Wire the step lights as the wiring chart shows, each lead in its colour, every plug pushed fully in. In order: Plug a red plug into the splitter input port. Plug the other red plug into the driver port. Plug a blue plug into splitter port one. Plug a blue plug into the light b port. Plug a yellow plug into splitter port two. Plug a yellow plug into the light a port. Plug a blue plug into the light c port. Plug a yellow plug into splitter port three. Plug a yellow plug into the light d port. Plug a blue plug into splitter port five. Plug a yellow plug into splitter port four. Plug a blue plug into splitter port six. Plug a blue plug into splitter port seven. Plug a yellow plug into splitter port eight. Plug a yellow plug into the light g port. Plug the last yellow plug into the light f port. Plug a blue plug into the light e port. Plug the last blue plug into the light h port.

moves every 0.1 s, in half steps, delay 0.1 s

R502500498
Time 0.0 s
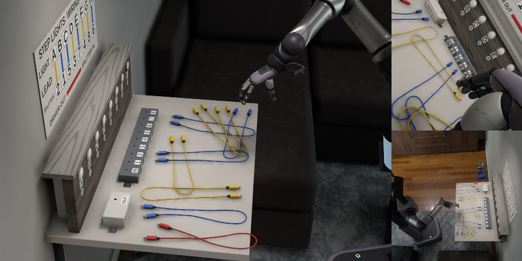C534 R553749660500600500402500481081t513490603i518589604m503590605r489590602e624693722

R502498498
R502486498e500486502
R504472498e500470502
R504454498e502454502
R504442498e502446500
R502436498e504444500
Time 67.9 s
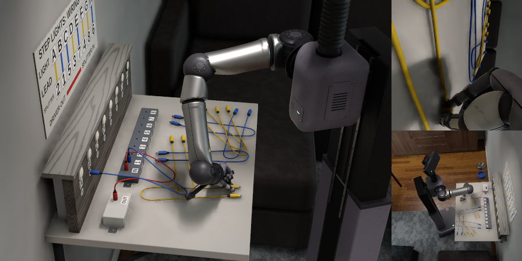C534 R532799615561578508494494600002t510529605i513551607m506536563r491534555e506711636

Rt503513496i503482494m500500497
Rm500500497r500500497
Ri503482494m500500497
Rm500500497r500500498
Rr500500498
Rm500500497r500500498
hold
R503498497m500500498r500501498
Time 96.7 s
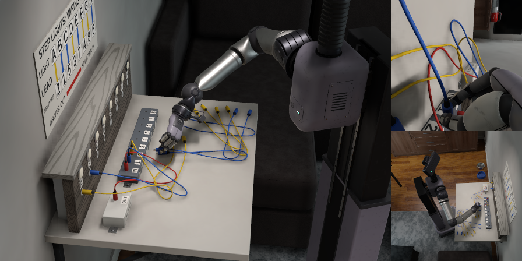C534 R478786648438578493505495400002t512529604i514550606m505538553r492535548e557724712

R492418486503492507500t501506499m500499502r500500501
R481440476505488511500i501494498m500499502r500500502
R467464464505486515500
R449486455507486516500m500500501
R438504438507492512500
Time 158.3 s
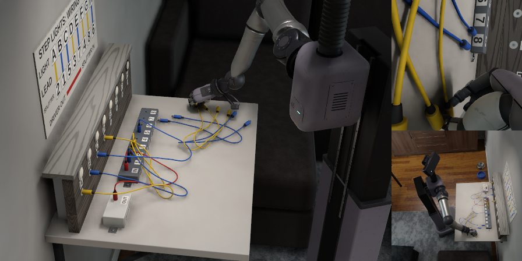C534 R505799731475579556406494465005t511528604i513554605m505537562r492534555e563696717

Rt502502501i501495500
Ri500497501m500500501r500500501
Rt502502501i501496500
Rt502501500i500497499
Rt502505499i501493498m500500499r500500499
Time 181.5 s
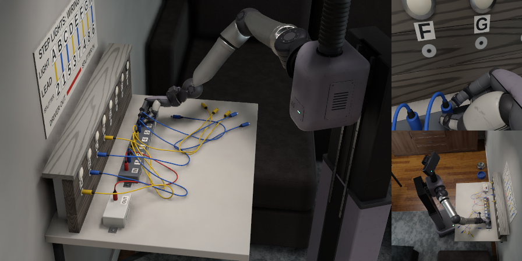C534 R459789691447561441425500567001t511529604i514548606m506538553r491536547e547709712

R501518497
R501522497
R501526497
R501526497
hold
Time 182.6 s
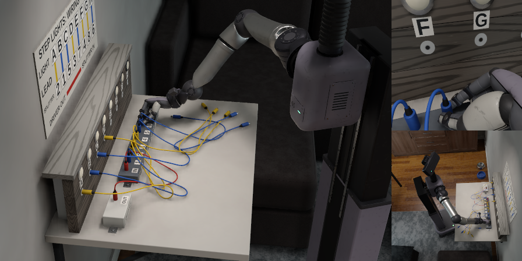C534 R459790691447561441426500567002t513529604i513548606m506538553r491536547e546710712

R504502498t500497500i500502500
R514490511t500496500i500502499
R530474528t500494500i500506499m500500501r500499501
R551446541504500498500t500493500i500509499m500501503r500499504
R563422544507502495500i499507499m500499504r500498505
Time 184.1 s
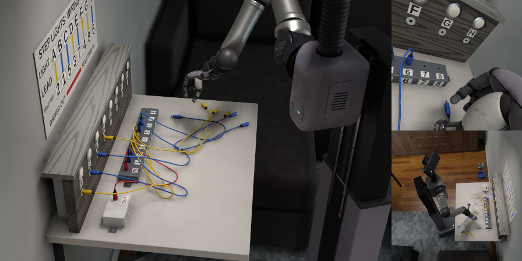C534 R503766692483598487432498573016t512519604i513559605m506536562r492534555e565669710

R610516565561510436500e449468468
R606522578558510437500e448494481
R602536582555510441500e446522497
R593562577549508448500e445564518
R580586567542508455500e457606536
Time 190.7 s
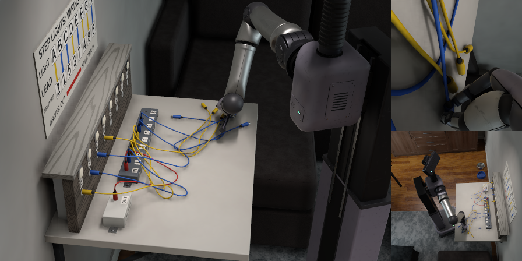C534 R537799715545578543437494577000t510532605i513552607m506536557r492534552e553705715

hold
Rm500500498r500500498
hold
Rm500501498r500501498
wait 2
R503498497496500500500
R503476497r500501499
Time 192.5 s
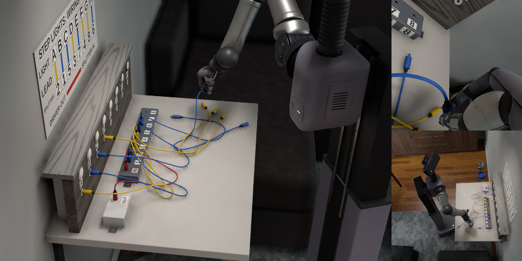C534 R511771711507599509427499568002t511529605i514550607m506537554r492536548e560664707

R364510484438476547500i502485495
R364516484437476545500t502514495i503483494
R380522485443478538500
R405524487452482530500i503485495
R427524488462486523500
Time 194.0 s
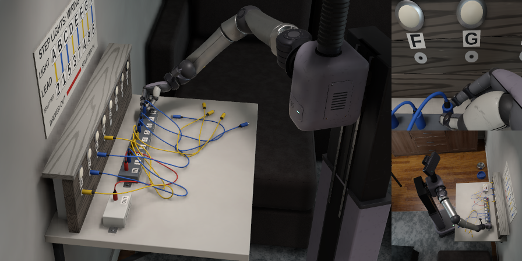C534 R461784702468561428409502542001t512530605i513550607m506537555r492536549e547707713

Rm499500500r500499500
hold
Rm500500501r500500501
hold
hold
hold
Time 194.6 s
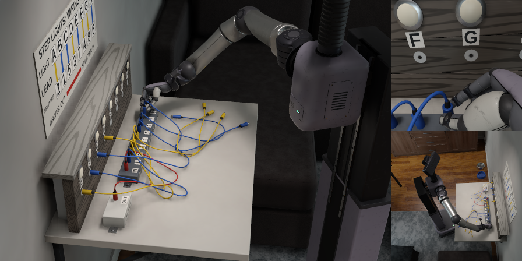C534 R461785702468561428409501542002t511529605i513550607m506537555r492535549e547707712

hold
hold
hold
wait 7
Rt501510497m500500501
hold
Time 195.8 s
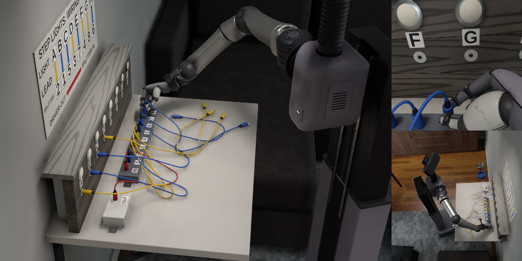C534 R461785702468561428409501542002t511529605i513550607m506537555r492535549e547707712

R499504498
R496506495
R496510495
R496514495
R498516496
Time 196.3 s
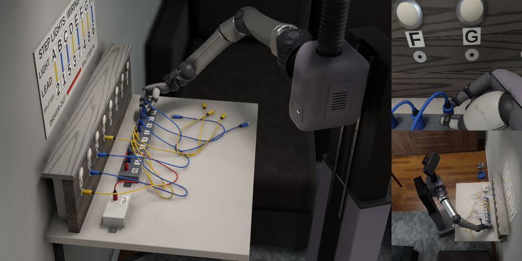C534 R460785702468561428409501542002t511529605i513550607m506537556r492535549e546708712

R499514498
R501510497
hold
hold
hold
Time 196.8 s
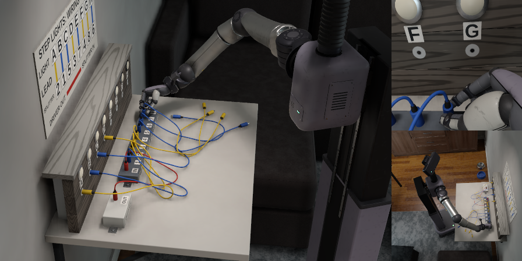C534 R460787701468561428409501542002t511529605i513550607m506537556r492535549e544708711

hold
hold
R501504497
R502506499
R504508498m500500499
R502510499
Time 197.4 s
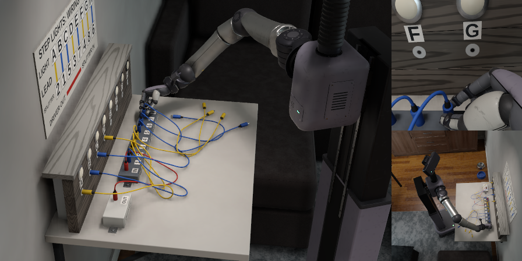C534 R460787701468561428409501542002t511529605i513550607m506537556r492535549e544708711

R501510497t501512497i502489497
R501510497t501513496i502488496m500500499r500500499
R501510497t501514496i502486496m500500498r500500498
Rt501515495i502484495r500501498
Ri502483494m500500498
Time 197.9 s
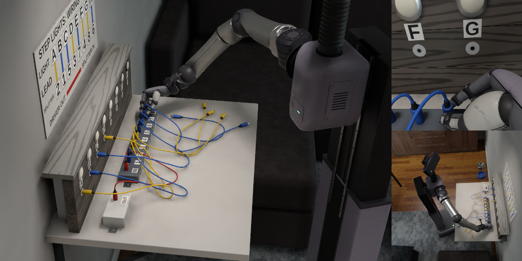C534 R460788701467561428409501542001t511530605i513550607m506538555r492535549e544709711

Rt501516495i503482494
hold
Ri503483494
Rt503525489i504476490
R502510499t504531484i506470484
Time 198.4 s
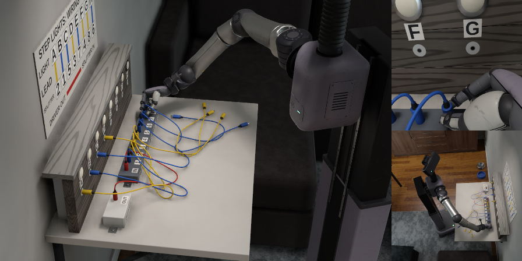C534 R460788701467561428409501542001t511530605i513549607m506538553r492536547e544709711

R502512499t504532484
R502516499t504530485i505469484
R502520499
R502522499
R502522499
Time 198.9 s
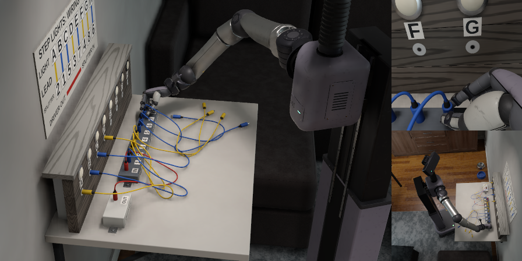C534 R461789701467560427409501542000t511531605i514549607m506538553r492536547e543709710

hold
hold
hold
R499520498
R497520499
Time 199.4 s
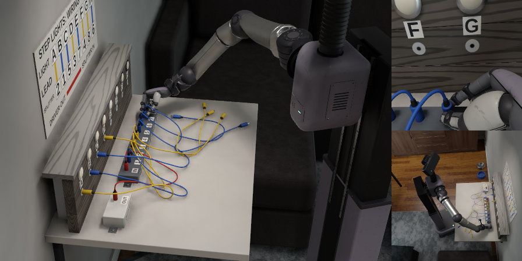C534 R461789701467560427409501542000t511531605i514549607m506538553r492536547e542710710

R496522500
R496520500
hold
R497514499
hold
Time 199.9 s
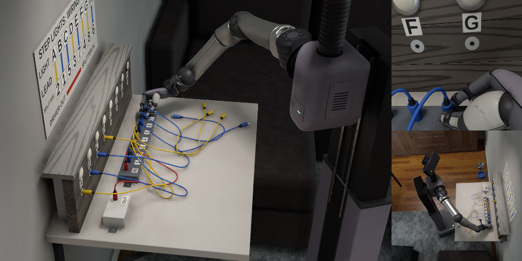C534 R460790701467560427409501542000t512531605i514550607m506537553r492536547e542710709

hold
hold
R499510498t501516494i502483494
R499506498t499500500i500499500
R499504498t500498500i500501500
R500500500t499497500i499502500
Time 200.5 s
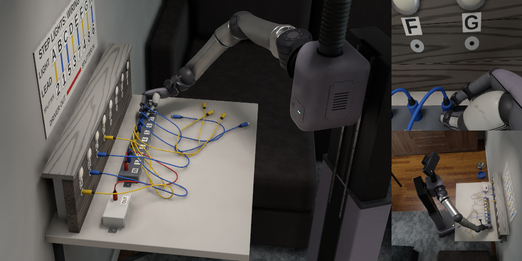C534 R460790701467561428409501542001t513531605i515551607m506537553r492536547e542710709

R506492515t500497499i500503499
R518478531t500493499i499507498m500499502r500499502
R533452549t500490499i499509498m500500505r500498505
R551428556500502500500t500493500i498506499m500500505r500498506
R575414546500510500500i499502500m500500505
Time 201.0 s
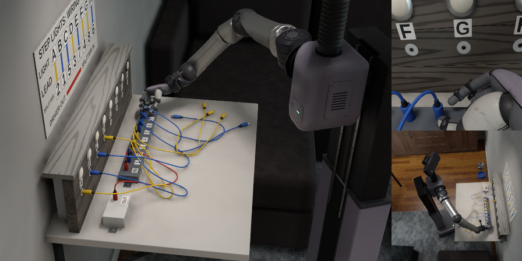C534 R462787706468561428409501542012t512523604i514557606m506537555r492535549e546708712

R599410531503516501500m500500505r500500503
R620426519510524498500r500500502
R633448514523526492500
R624470509542526477500
R606484503558522463500
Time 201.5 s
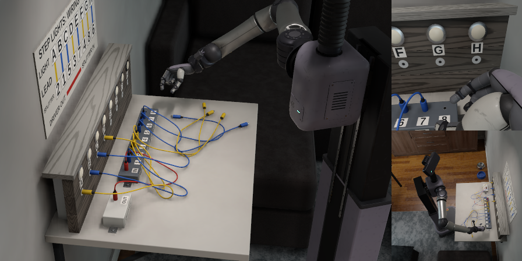C534 R483771714460565436415501553017t512519604i513559606m506537562r492534555e579701718

R587492499570520451500e507362475
R574498498574516445500e462368473
R566508497575514441500e431392473
R562518497576514438500
R557532497575512436500
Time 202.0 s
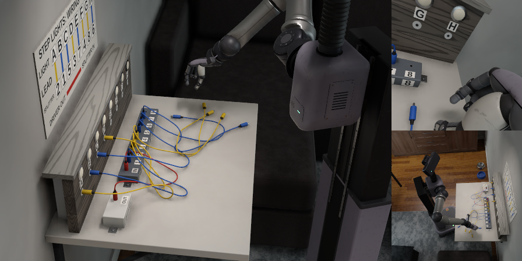C534 R503769716479596480425497566017t512519604i513559606m506537562r492534555e583677714

R551546497572512435500
R542564497569512434500
R533578496565512439500
R524586494554510448500
R516588493540506461500
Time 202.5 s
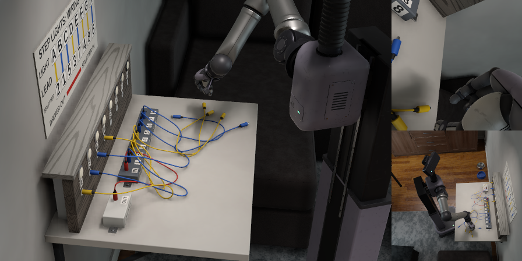C534 R514778718523592531429494570017t512519604i513559606m506537562r492534555e562682715

R511578495524504474500
R507562497
R503540497
R501522497502500499500
hold
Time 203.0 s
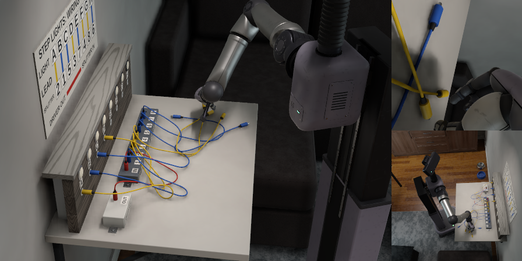C534 R517792718541579546430495571017t512519604i513559606m506537562r492534555e553702715

hold
hold
R502508495500496500500t501504500i500495500
R503518492500494500500
R503526492500492500500t500502500i500498500
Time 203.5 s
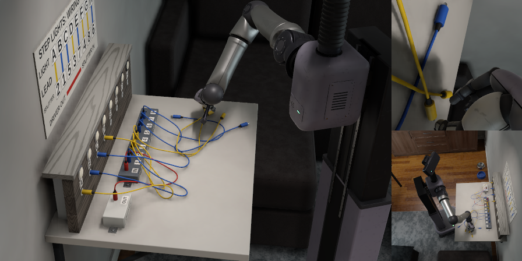C534 R517794718540579547429495570014t513521604i513557606m506537562r492534555e553703715

R503530492502494499500t500504499i500495498
R502528495t500502500i500499500
R501524497i500496499
R499518498t500505499i501493499m500500498r500500498
Rt500499500i500501500m500500501r500500501
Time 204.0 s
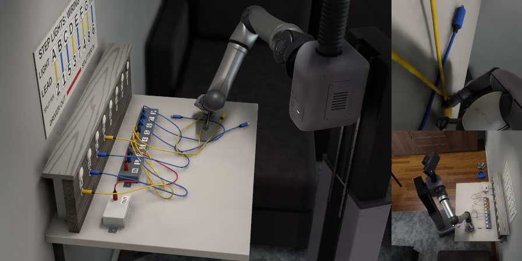C534 R517799717539578549427494568008t513524604i513552605m506537562r492534555e552707714

Rt501499501
R500506500i499505501r500500501
Rt502502501i500498501
Rt502504500
Rt502505500i501494500
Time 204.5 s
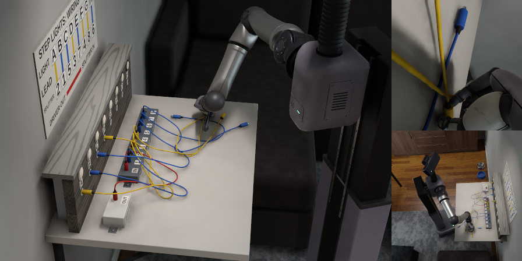C534 R517799717539578549427494568007t511526604i513553606m506537563r492534555e552708714

Rt502506500i501493500
Ri501493499
Rt502503499i501495498
Rt503508497i502491496m500500498r500500499
Rt503512496i502487495m500500497r500500497
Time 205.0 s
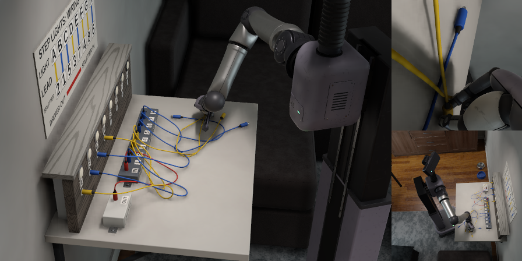C534 R517799717539578549427494568003t510528605i513550606m506537563r492534555e552708714

Rt503512496
Rm500500497
Rr500500498
Rm500500497r500500498
hold
Rm500500497r500500498
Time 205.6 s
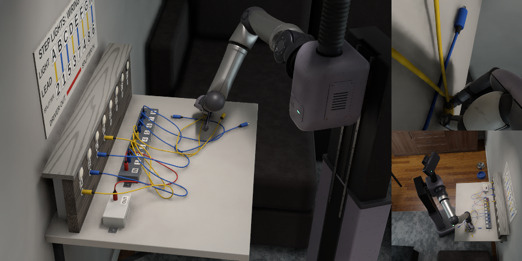C534 R517799717539578549427494568002t511529604i513549606m506537558r492534551e552708714

hold
R504492498497500499500
R502470499496498502500m500500498r500501498
R497438499489496509500t502509497i502489496m500500498
R491408500478494519500t501506499i501493498e539374509
R483394501461490530500t501505499i501494498r500501500
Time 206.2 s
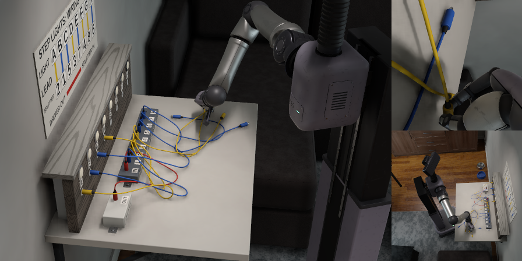C534 R517793717536581546426495567002t511528604i513549606m506537554r492535548e553703715

R470392502446484541500t502507498i501493498m500500501
R456404500432482550500t502509497i501492497
R442422497425480553500t502510497i502491497
R425444498420480553500t502511497i502490497m500500499r500500499
R408464499418478552500t502512496i502489496
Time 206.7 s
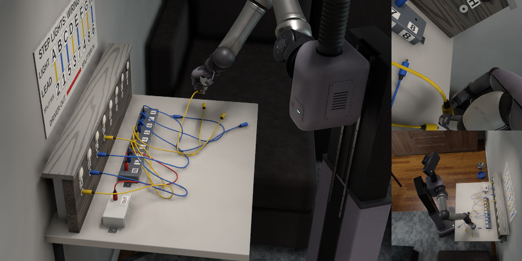C534 R507774716503600509420498560002t511528604i514549606m506537554r492536548e568674713

R390482498421478548500i501488496
R376498496424478545500
R364514494428480540500
R359528492435482535500
R367542491445486529500
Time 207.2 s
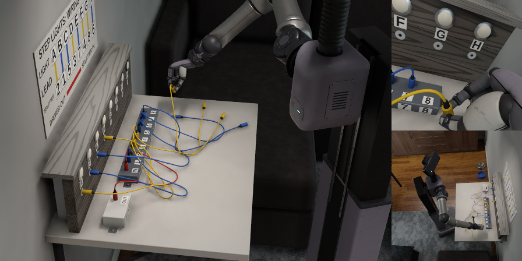C534 R482771714475585453412501547002t511528604i513549606m506537553r492536547e570684716

R386556489457490521500
R415562490472494515500
R448560492484496509500
R473548494
R489528496497500503500
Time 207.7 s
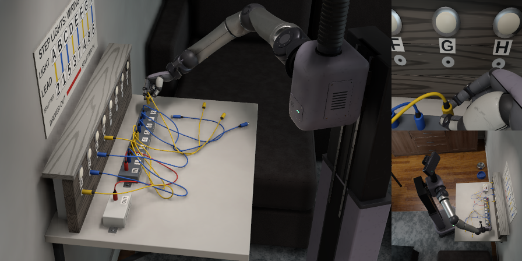C534 R463782712470566432409501541002t511528604i513549606m506537553r492536547e551706714

R497514497t502510497i502490496
Rt501507499i501494498
Rt501505499i501495498m499500501r500500501
Rt502506498r500500502
Rm500500502r500499502
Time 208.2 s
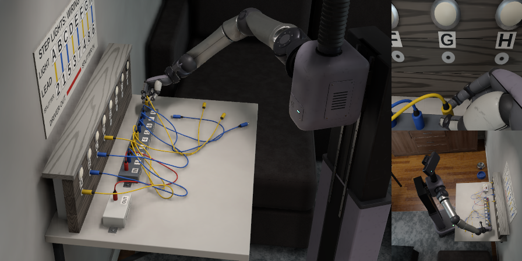C534 R462784712469566431409500541003t510528605i513549605m505537554r492536548e549709713

hold
hold
hold
hold
hold
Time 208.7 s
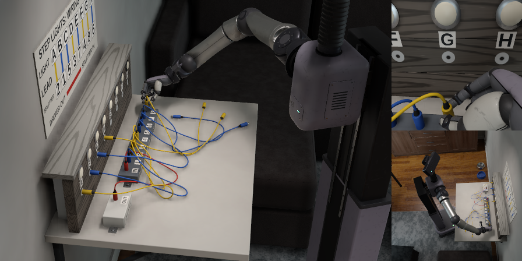C534 R462784712469566431409500541003t511528604i514549605m506537555r492535549e549709713

hold
hold
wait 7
R498504495
R496506491
R496508491
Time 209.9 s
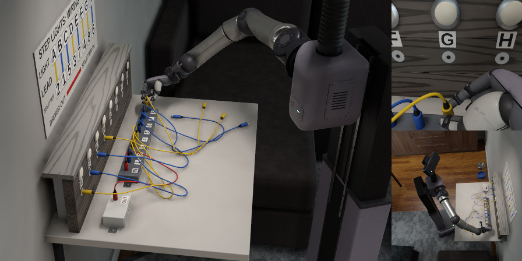C534 R461784712469566431409501541003t511528604i514549605m506537555r492535549e549709713

R498510495
R501514497
R502516499
R502514499
R502510499
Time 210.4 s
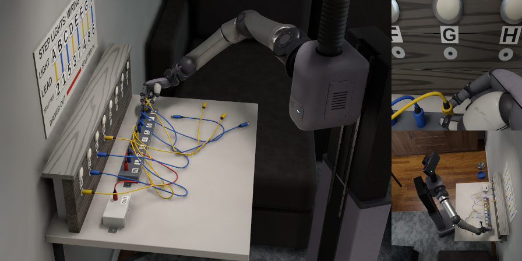C534 R461786711469566431409500541003t511528604i514549605m506537555r492535549e547710712

R500506500
R502504504
R502504504
R502504504
hold
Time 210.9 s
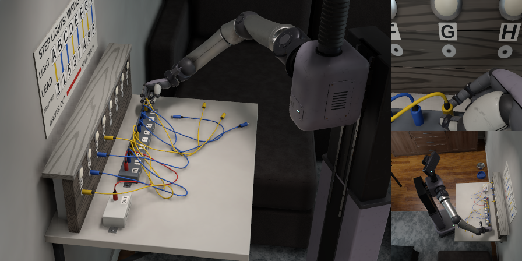C534 R461787712469566431409500541003t511528604i514549605m506537555r492535549e547711712

hold
hold
Rt501510497i501491497
R501504497t502514496i502488496m500500499r500501499
R501508497
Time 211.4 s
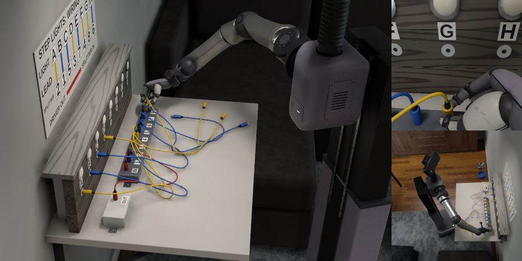C534 R461787712469566431409500541003t511528604i513549605m506537555r492535549e547712712

R501512497i502488496m500500498r500501498
R501512497t502515495i502486495
R501514497t502517493i502483493
Rt502520492i503481491
Rt503523491i504478490
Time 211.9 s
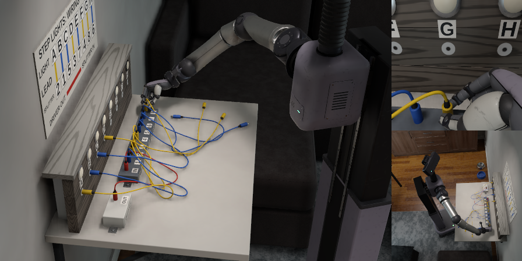C534 R461788712469565431409500541001t512529604i513548605m506537553r492536547e546712711

Rt503525489i505476488
Rt503528487i505474487
hold
hold
R501512497m500501499
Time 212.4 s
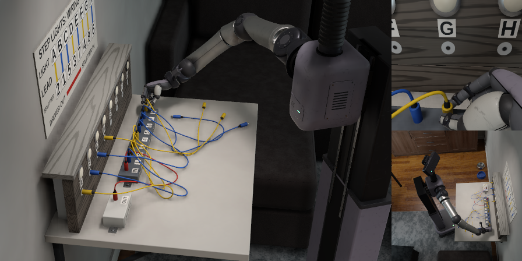C534 R461788712469565431409500541001t512529604i514548605m506537553r492536547e546712711

R503516497
R503520497
R503524497
R501524497
hold
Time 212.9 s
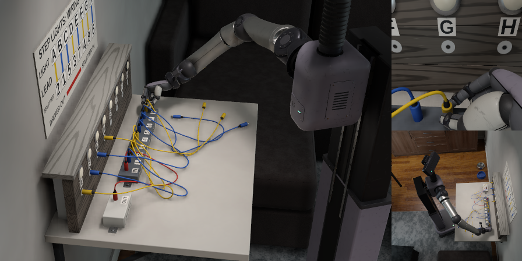C534 R461789712468565431409500542001t512529604i514548606m506538552r492536547e546713711

hold
hold
hold
hold
R503510497t502523490i503477489
R503506497t501510497i501490496
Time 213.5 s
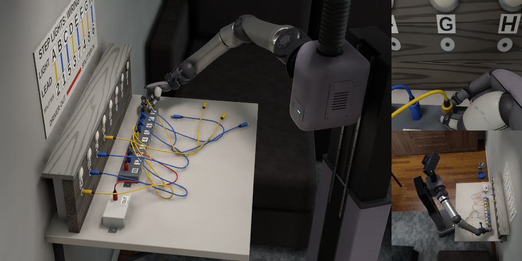C534 R461790712468565431409500542001t512530604i514549606m506538552r492536547e545714711

R503504497t500499500i500501500
R504502498t500498500i500501500
R511492515t500497500i500502500
R519478533502500499500t500496500i500502499
R533448549504500498500t500492500i499508499m500499504r500499503
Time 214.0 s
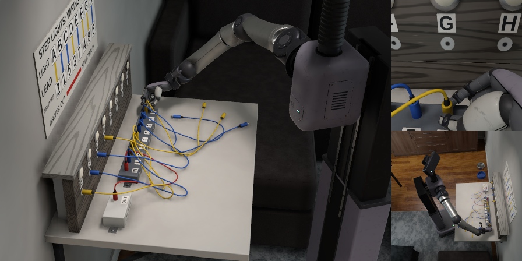C534 R462790712469566431409501541005t512528604i514552606m506538552r492536547e546713711

R547424552509500496500m500499505r500498505
R565408533524500490500i498505500m500500505r500498506
R584408507540498482500i499501500m499500505r500499505e600372524
R600428484559498474500m499500504e596356506
R612456472572496470500m500500502r500500502e572354486
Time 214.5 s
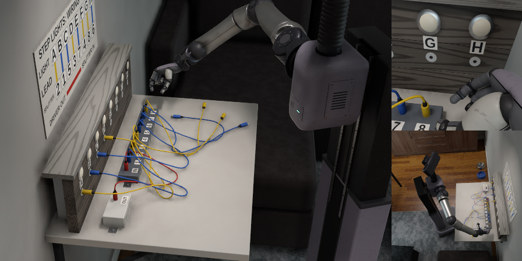C534 R473776721473575439409501542016t512520604i513559605m506537558r492534553e559698717

R616478466580496469500m500500502
R615492464582494468500
R614500465584494467500
R614508467586496467500
R617516468586496467500m500500501
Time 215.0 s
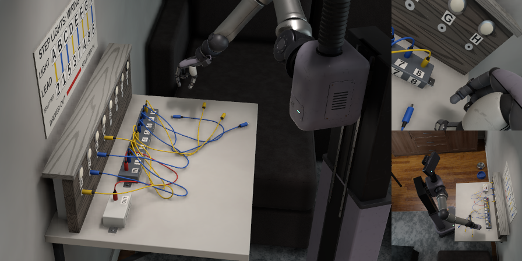C534 R497770717493599490408497540016t512520604i513559605m505537561r492534555e569670711

R620526469584496467500
R617546473577496471500
R606568477568496476500
R580586482551498482500
R552592488535498489500
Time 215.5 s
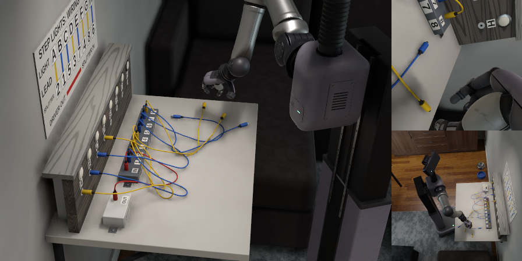C534 R522777713513588546406495535016t512520604i513559605m505537562r492534555e558671710

R527582492519500494500
R515566494
R505542496
R501522497
hold
